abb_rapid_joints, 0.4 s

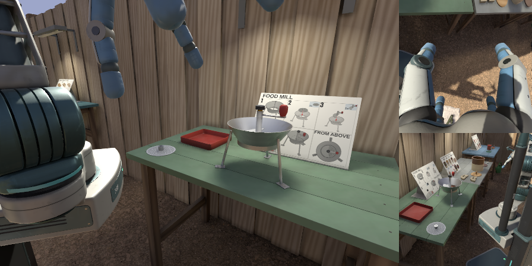R joints 76 -23 -38 112 -48 76 103, 316 -272 403, 40 -23 -89, -30 -95 11, 160, tips 0 -93 158, 93 0 158, 0 93 158, -93 0 158. Torso joints 547. Base. Camera 275 -500 373, 22 93 -29, 97 -23 -1
MoveAbsJ [75.8,-23.2,-38.2,111.9,-48.2,75.9,103.2], vmax, fine, tool0;
g_MoveTo 160.4;
Set_thumb [0.0,-93.3,157.6];
Set_index [93.1,0.0,157.6];
Set_middle [0.0,93.1,157.6];
Set_ring [-93.1,0.0,157.6];
Set_torso [546.8];
Set_base [0.0,0.0,0.0];

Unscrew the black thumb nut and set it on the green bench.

MoveAbsJ [76.4,-23.8,-38.3,111.8,-48.4,75.9,103.5], vmax, fine, tool0;
Set_base [43.8,-0.5,-1.3];
